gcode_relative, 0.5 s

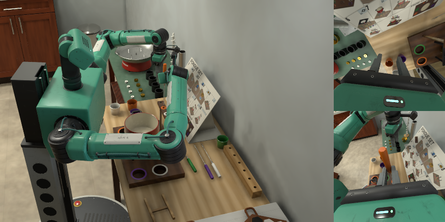R 422 210 374, -27 78 -57, 95 32 -2, 13. L 382 474 253, 0 -1 -100, -25 -97 1, 44. Base. Camera 478 -1348 1309, -2 81 -58, 100 4 2

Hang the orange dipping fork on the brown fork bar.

T1 G91 G1 X0.2 Y-0.6 Z-16.0 A0.0 B0.0 C0.0 S0.0
